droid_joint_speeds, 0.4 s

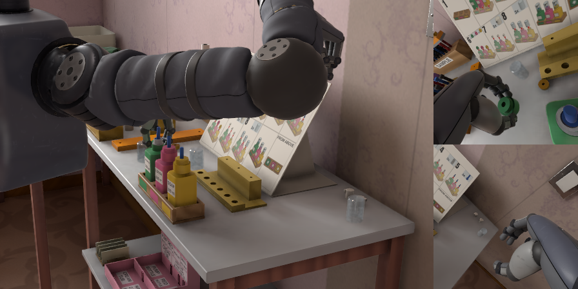R joints 144 78 -113 125 -93 84 -130, 440 -330 1144, 0 0 -100, 100 -9 0, 38, tips 15 21 125, 24 73 125, 6 73 125, -10 40 66, -21 39 60. L joints 42 38 -56 130 24 -101 68, 457 132 892, 0 0 -100, -100 -6 0, 28, tips 15 -26 124, 24 -69 125, 6 -69 125, -9 -40 60, -21 -40 54. Torso joints 671. Base. Camera -428 -1013 1413, 65 68 -34, 73 -68 1

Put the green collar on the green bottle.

[0.00, -0.01, 0.00, 0.00, 0.01, 0.00, 0.00, 0.61, 0.000, 0.000, 0.000, 0.000, 0.000, 0.000, 0.000, 0.000, 0.000, 0.000, 0.000, 0.000, 0.000, 0.000, 0.000, 0.63, -0.20, -0.33, 0.09, 0.37, -0.56, 0.72, 0.86, 0.001, -0.010, -0.004, 0.000, 0.005, -0.001, 0.001, 0.005, -0.002, -0.002, -0.003, -0.005, -0.001, -0.002, -0.003, -0.003, 0.000, 0.000, 0.000]
